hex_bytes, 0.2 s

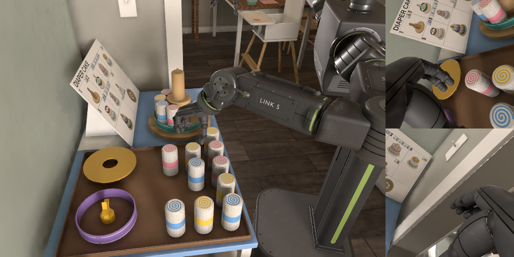R 126 273 1193, -25 97 6, -94 -26 22, 81, tips 13 -10 103, 18 89 104, 3 89 105, -11 90 102, -24 88 86. L -8 445 587, -12 99 -12, 76 2 -65, 61, tips 12 -3 104, 20 -76 106, 6 -76 105, -8 -34 55, -18 -33 50. Base. Camera 1447, 0 59 81, 100 0 0

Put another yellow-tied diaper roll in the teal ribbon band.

8008008008008008000008008008008008008008008008008008008008008008006F49D58A48457AF9B13FC800800800800800800800800800800800800800800800800800800
